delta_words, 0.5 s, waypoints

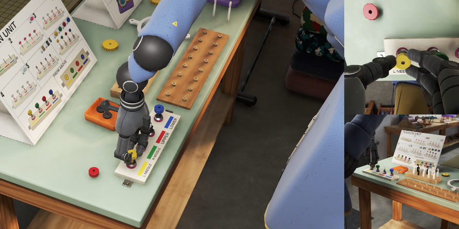R -43 1139 1037, 0 100 0, 43 0 90, 15, tips 0 -20 177, 15 18 178, -15 17 177. Base. Camera 2071, 4 69 72, 100 -6 0

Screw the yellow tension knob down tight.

R left 1 down 1 away 2 cw 59 close 15t500511496i500493498m500495498 B500500500
